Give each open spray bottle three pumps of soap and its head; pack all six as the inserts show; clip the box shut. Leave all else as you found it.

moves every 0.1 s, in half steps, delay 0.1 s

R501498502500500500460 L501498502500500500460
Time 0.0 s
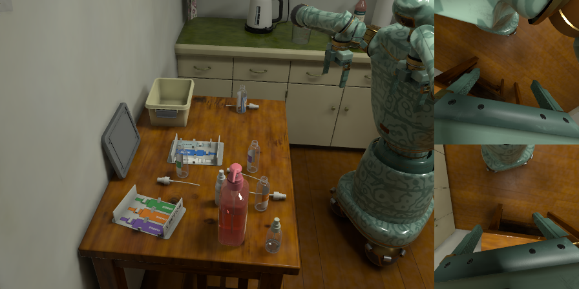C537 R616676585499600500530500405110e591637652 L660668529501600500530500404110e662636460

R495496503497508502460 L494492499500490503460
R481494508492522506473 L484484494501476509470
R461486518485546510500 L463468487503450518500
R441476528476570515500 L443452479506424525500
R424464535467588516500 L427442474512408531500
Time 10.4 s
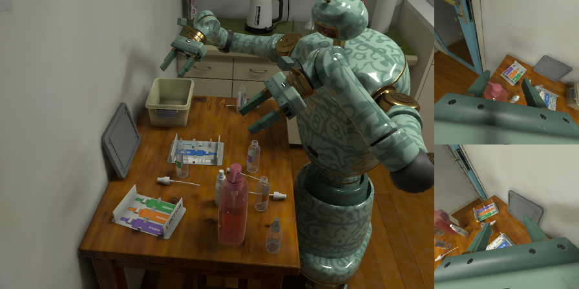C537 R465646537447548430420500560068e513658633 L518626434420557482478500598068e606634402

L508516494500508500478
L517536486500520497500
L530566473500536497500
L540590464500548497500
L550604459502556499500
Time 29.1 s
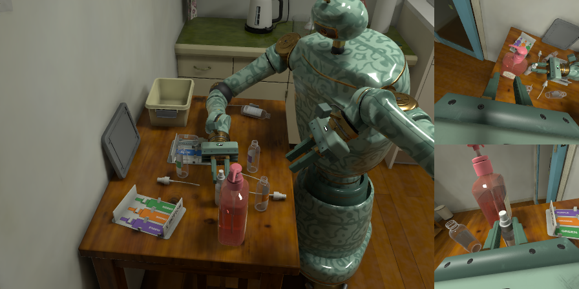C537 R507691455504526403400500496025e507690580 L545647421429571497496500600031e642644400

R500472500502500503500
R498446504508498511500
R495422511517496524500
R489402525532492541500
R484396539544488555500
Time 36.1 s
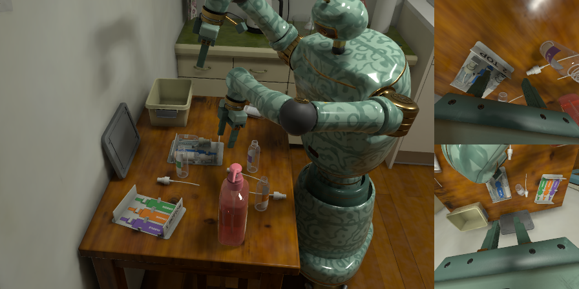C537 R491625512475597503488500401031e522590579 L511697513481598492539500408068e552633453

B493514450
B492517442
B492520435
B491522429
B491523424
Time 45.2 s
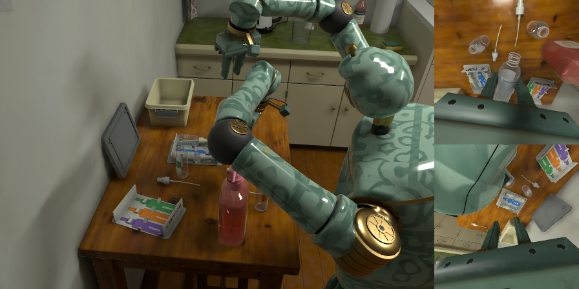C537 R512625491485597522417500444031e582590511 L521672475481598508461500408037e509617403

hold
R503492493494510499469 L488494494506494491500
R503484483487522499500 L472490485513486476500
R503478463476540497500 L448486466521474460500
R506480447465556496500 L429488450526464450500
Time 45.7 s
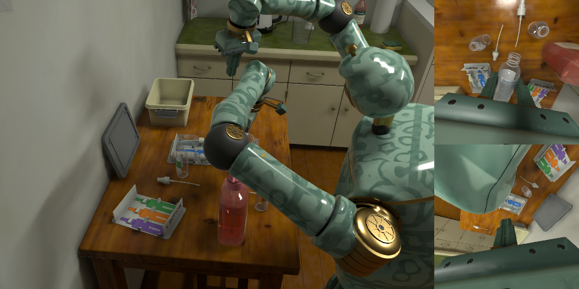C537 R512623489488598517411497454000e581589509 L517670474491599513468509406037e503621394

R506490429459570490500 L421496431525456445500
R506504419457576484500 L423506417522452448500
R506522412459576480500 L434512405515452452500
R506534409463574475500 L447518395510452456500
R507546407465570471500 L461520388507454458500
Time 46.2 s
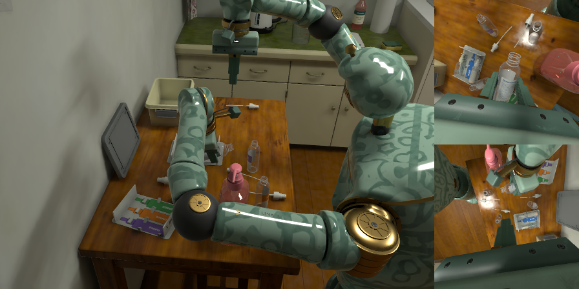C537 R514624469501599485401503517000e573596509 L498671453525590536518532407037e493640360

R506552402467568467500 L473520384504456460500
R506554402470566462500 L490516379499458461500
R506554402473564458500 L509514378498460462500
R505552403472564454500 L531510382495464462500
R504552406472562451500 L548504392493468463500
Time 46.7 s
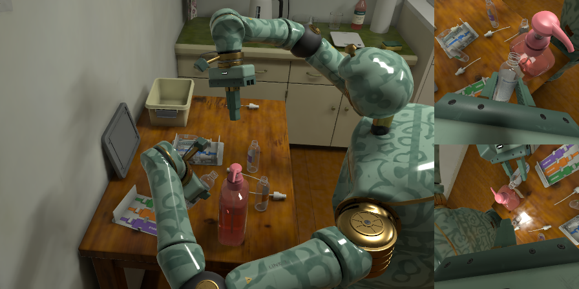C537 R515637444514588455435542563000e562613511 L495676422537578550562519424037e503650326

R506550422477550455500 L560500430491476470500
R504548440484538464500 L561496471493486476500
R503542466489524478500 L547494508494494485500
R503532483495512489500 L530494525
R501516494 L514496522
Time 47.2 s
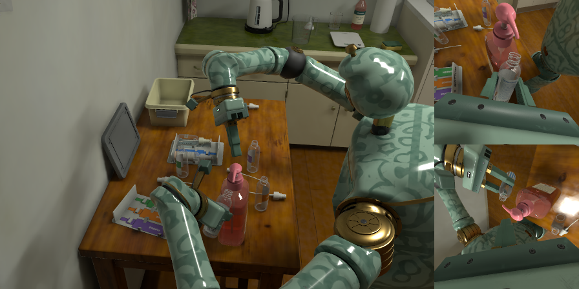C537 R516649429520575437476566571000e556625511 L507676411545572553576500435037e510651316

R502504499
hold
hold
hold
hold
hold
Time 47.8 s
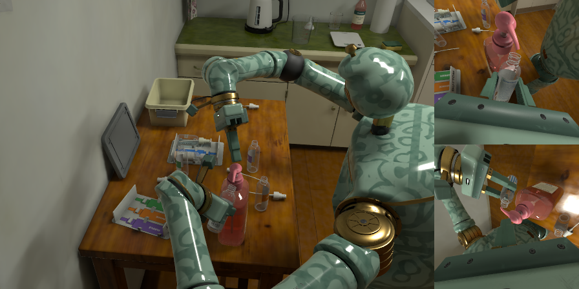C537 R516651428520574436478567571000e556627512 L509675413545572553576500435037e508651318

R500502497 L503504500
R500504497 L504510502
R500504497
R502504499
R502520499
R502538499
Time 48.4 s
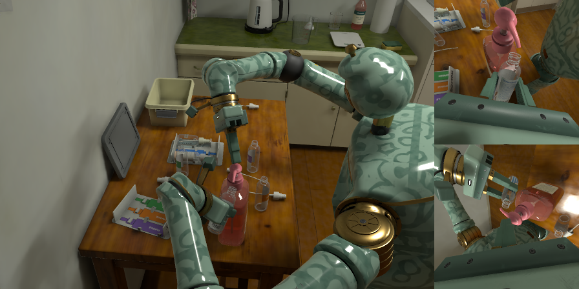C537 R516652428520574436478567571000e556627512 L509677414545572552576500435037e508652318

R500538500
R500534500
R500528500
R500526500 L500500500
hold
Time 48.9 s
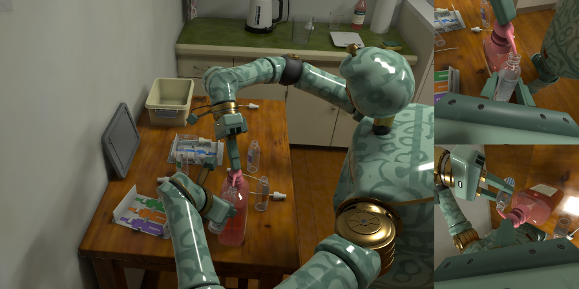C537 R516657428520574435478568570000e556631513 L509677414545572553576500435037e508652318

hold
hold
hold
hold
L496500501
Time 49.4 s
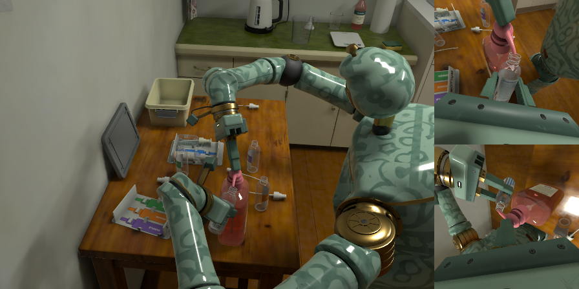C537 R516657428520573435478568570000e556632513 L509677413545572553576500435037e508652318

hold
hold
hold
hold
R502498499
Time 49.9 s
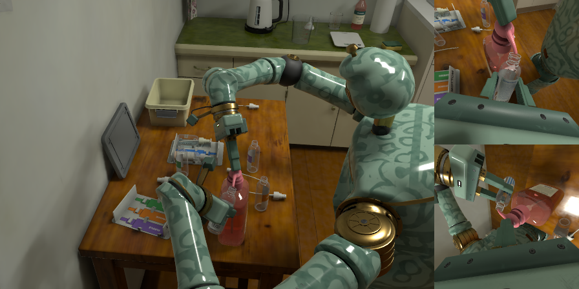C537 R516657428520573435478568570000e556632513 L509677414545572553576500435037e508652318

R502478499
R500468500
R500474500
R502504499503500500500
R503534500
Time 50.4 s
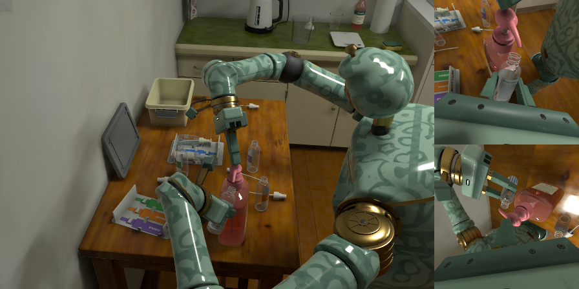C537 R515652428520574436478567571000e556628512 L509677414545572552576500435037e508652318

R503542500
R501538502
R501532502 L501500502
R501530502
hold
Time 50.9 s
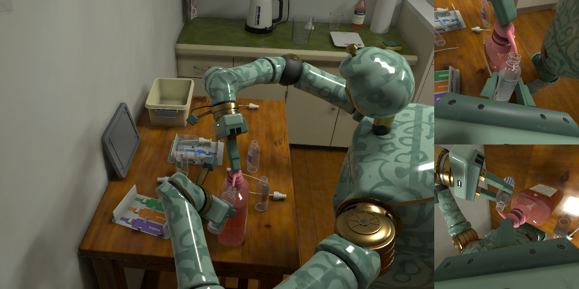C537 R516657428520574435478567570000e556631513 L509677413545572553576500435037e508652318

R501520502
R501500502
R502478499
R500466500
R501472502 L500498500
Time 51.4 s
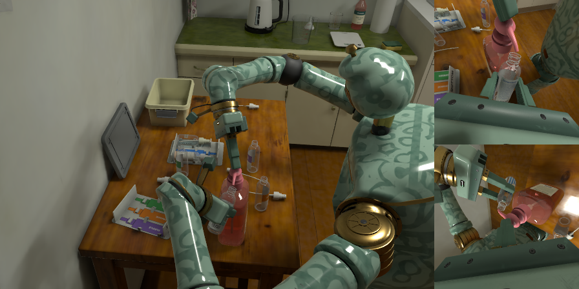C537 R516655428520574436478567570000e556630512 L509677414545572553576500435037e508652318

R503504500
R502534499
R502542499
R500538500
R500532500
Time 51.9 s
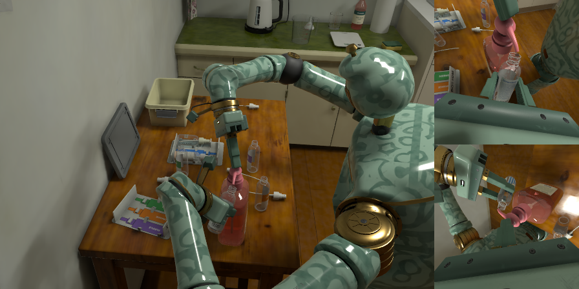C537 R516656428520574436478567571000e556631513 L509677414545572553576500435037e508652318

R500530500
hold
R500520500
R500500500
R500478500
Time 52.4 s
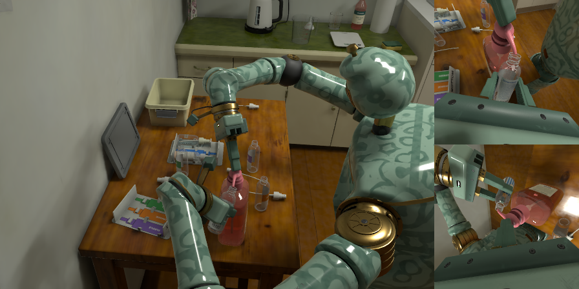C537 R516658428520574435478568570000e556632513 L509677414545572553576500435037e508652318

R500466500
R500468500
R500480500
R502490499
hold
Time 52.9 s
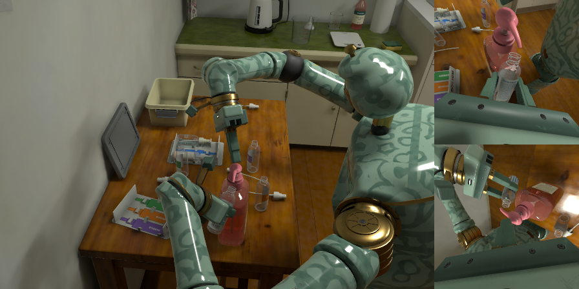C537 R515651428520575436478567571000e556627511 L509677414545572552576500435037e508652318

hold
hold
hold
L502500499
L503500498
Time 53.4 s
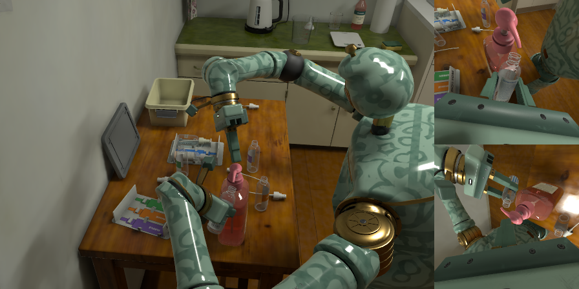C537 R516651428520575437478566571000e556627511 L509677414545572553576500435037e508652318

hold
hold
hold
R501492504502502499540 L500500497
R503486515504506495540 L498500494
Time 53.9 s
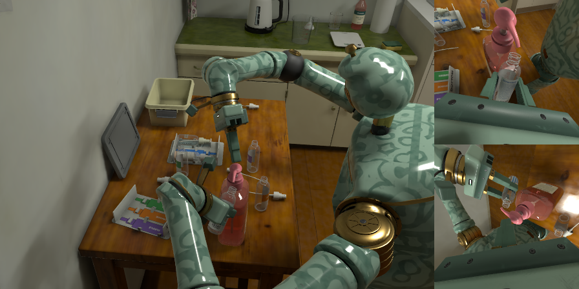C537 R516651428520575437478566571000e556627511 L509677413545572553576500435037e509652318

R506490540511520487540 L496500488
R512504568516534478500 L496500483
R517520596522548469500 L495496479
R520534614526556464500 L494488477
R519538619527562466500 L493476480499498498500
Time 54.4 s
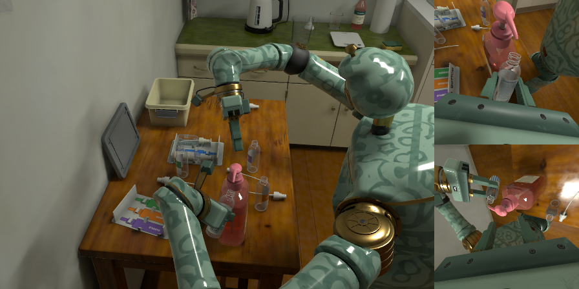C537 R517651441517579441505559580047e562624519 L508677410545572553576500435037e510651316

R520540621527564466500e565486559 L497466485
R521540622526564467500 L500452493499496496500
R521540622524566468500 L500442500499496496500
R519540622523568471500 L499436506499496496500
R520542624525568473500 L500434510501496494500
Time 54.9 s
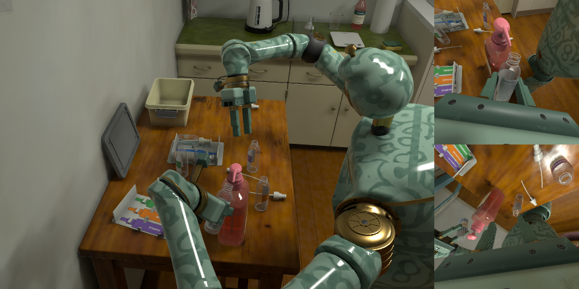C537 R522661473511587452565531570047e579622535 L506667407545571553578498437037e511648315

R520540624523568474500 L500432514500494493500
R519540622521570475500 L501434519500492493500e483476524
R520540624521572478500 L499438526500492493500
R520538624520572480500 L498444531500492490500
R520538624519572482500 L496454542499490488500
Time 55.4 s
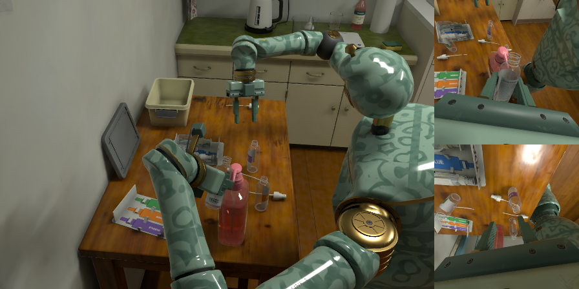C537 R527673508503594465599501512047e597625545 L506648412547569556581492442037e505642323

R520540624518574484500 L494466551499488488500
R520538624517574486500 L494480556499488488500
R520538624516576488500 L493492559499488488500
R519538622515576490500e529510509 L493504562499488488500
R518538625514576492500 L493514562501488487500
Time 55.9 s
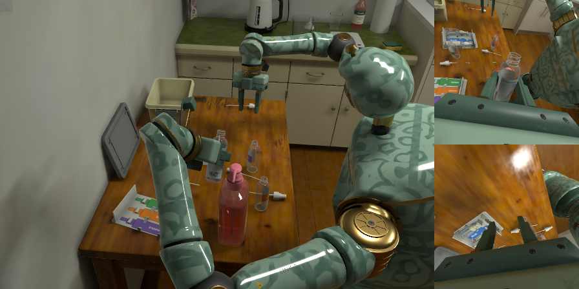C537 R532683540497598478584491447047e607629549 L504643426548564560585482451037e499642335

R518534625514576495500 L493522562501488487500
R520536624512576496500 L491526560499488488500
R520536624512576499500 L491524560499488488500
R520536624510576500500 L492522555499488488500
R517532620510574503500 L494516546499490488500
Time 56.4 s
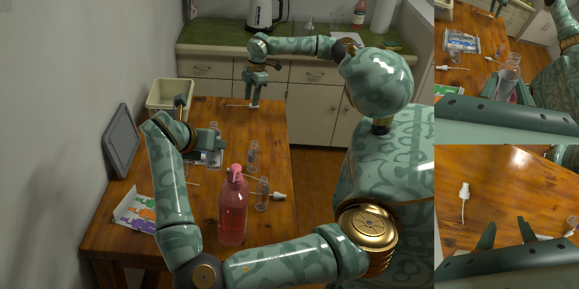C537 R536692569491599491537495407047e609633551 L502648441549560564587473459037e496645344

R516530612508568504500 L497512537500492490500
R513522584506552505500 L497506527500494493500
R510514555505536504500 L499502516499496496500
R503504528504518502500 L500500507
L500500500
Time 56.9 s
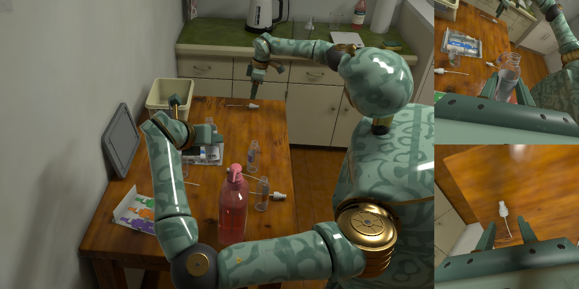C537 R540699593486599501485499401047e606638551 L500651450549557566587465465037e494648350

hold
hold
hold
hold
hold
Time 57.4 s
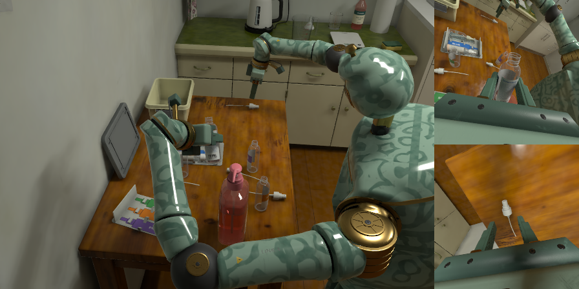C537 R539699594486599503483500402047e606639551 L500651450549556566587465465037e494648350

hold
R499510498
R497526500
R497546500
R497560500
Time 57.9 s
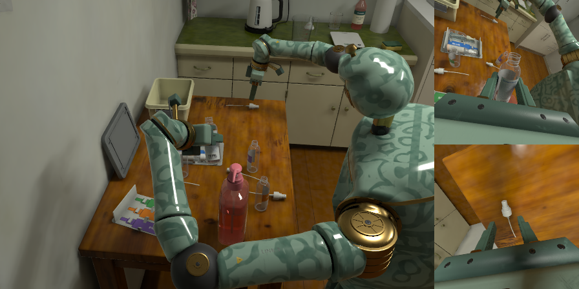C537 R539702594486599503483500401047e605640550 L500651450549556566587465465037e494648350

R499558498
R499546498
R502528499501502502500
R502516499
hold
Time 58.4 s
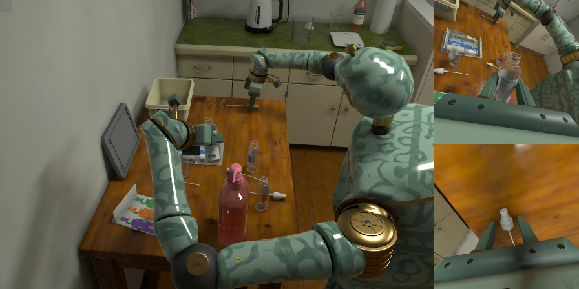C537 R538715594486599503482500402047e603646550 L500651450549556566587465465037e494648350

R500500500
hold
hold
R500498500500500500474
hold
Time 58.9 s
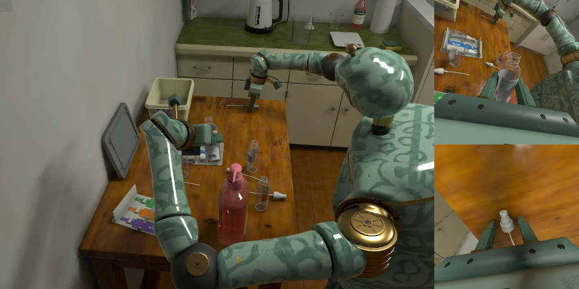C537 R538716594486599503482500402047e603646550 L500651450549556566587465465037e494648350

hold
hold
hold
hold
R502494499
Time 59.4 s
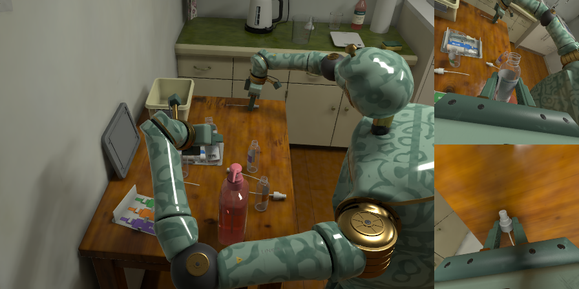C537 R538715594486599503482500402025e603646550 L500651450549556566587465465037e494648350

R502482499
R500466493498492501500
R496450483496482501500
R493442463490460503500
R486440436483432504500
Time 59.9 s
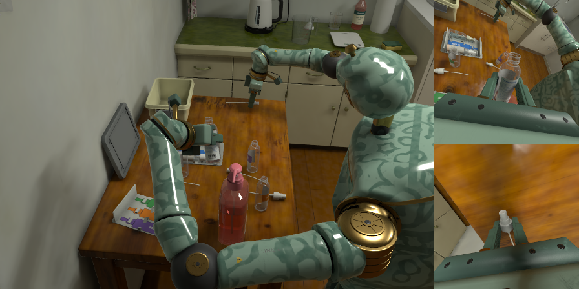C537 R538709593485599501488499401025e604644551 L500651450549556566587465465037e494648350

R482440417478410511500e495472496
R478440405476398517500
R478438400474396526500
R477438399473396534500
R477436399473398541500
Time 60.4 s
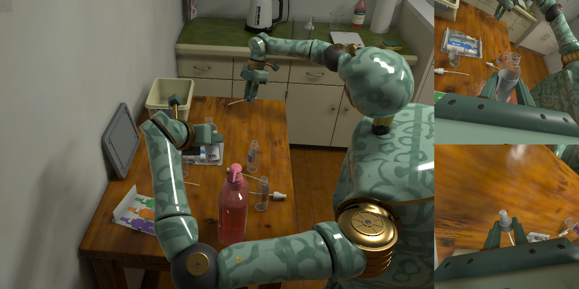C537 R533692570484593468569487429025e603637550 L500651450549556566587465465037e494648350

R478434400473402549500
R479430402474406556500
R480430404473410561500
R478428405470414568500
R478428405470420575500
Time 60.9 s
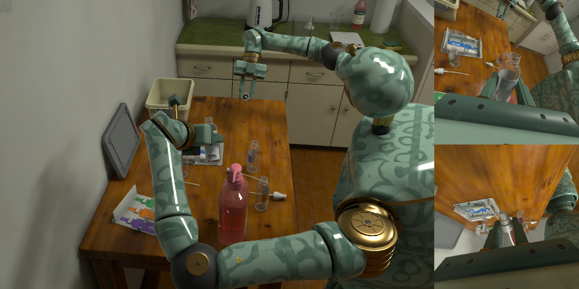C537 R528677547486577438599517499025e601636549 L500651450549556566587465465037e494648350

R481426408471428580500
R482424410470434585500
R480424411471440590500
R480424414469446594500e482514496
R479422416468454597500
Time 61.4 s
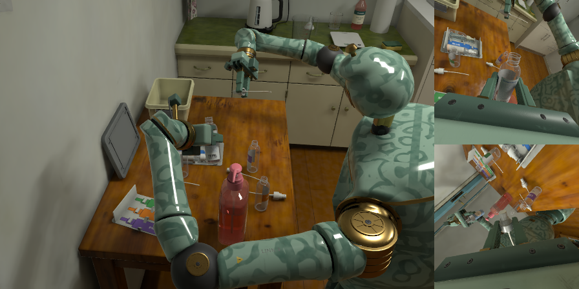C537 R523658523490547413546580538025e597639548 L500651450549556566587465465037e494648350

R481422418468462599500
R482422420466470600500
R481420422464478604500
R481420422462486606500
R481420425462494606500
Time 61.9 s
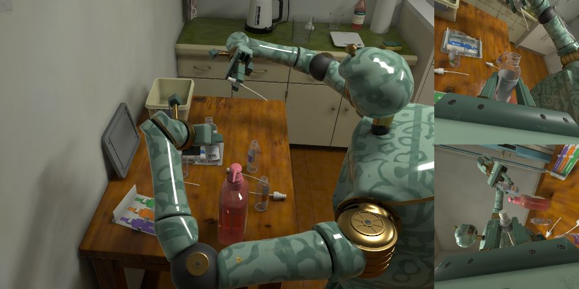C537 R518637502495512401454588513025e591645546 L500651450549557566587465465037e494648350

R480424428463500600500
R479428429466506593500e457536474
R479442439471508573500e461530474
R483462456479508547500e469520478
R489482474487506524500
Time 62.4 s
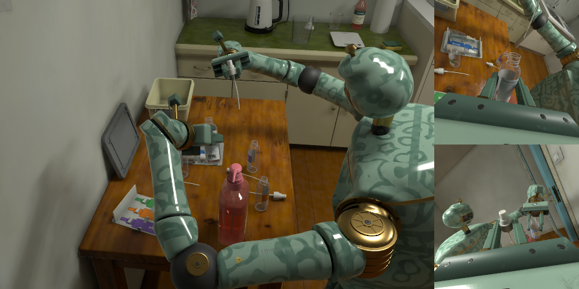C537 R513619484501478402403523494025e581655541 L500651450549556566587465465037e494648350

R495492489
hold
hold
hold
hold
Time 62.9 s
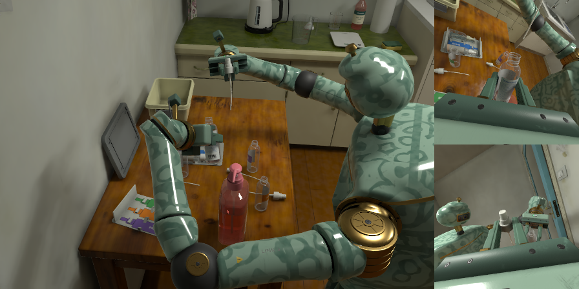C537 R511616481501472404401513495025e579656539 L500651450549556566587465465037e494647350

hold
hold
R490494490
R476486477498500501500
R459478463494500502500
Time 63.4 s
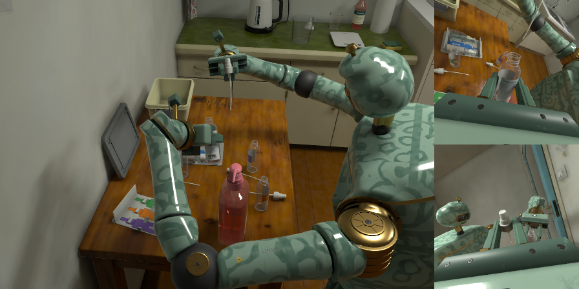C537 R511616480501472404401513495025e578656538 L500651450549557566587465465037e494647350

R447474454490502500500
R445474451492502499500
R451476456493502500500
R465484468494502499500
R480490480
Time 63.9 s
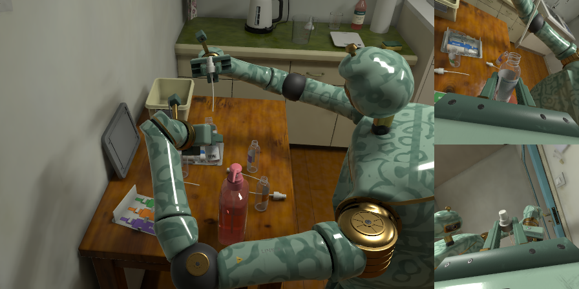C537 R497610468501466406401512495025e564653526 L500651450549556566587465465037e494647350

R493494490
hold
hold
hold
hold
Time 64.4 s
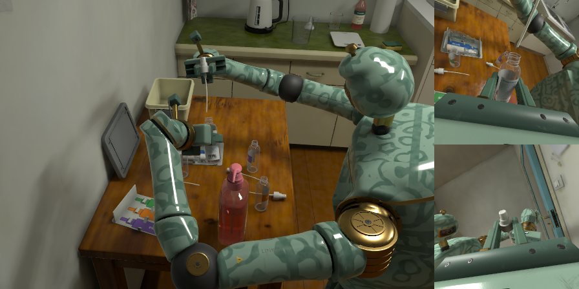C537 R495609467500465406401513495025e563653525 L500651450549556566587465465037e494647350

hold
hold
R502504496498500501500
R505512494
R510518493
